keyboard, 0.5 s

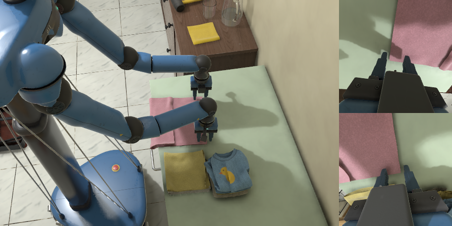R 91 1340 828, -2 100 -1, 100 2 2, 40. L 84 1341 1060, -2 100 0, -100 -2 -2, 41. Base. Camera 2172, -4 81 58, 100 5 0

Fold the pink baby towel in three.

R> f14 L> f14
